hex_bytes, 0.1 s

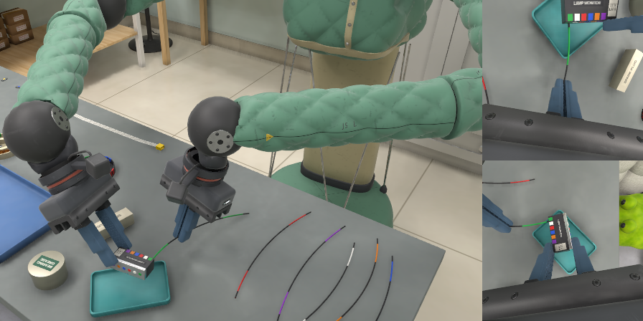R -188 537 512, 47 83 -30, -33 -15 -93, 29. L -95 565 580, -30 95 -6, -77 -21 61, 1. Camera 611, 0 58 81, 100 0 0

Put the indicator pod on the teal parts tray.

800800800800800800C7F8078007FF800800800F72
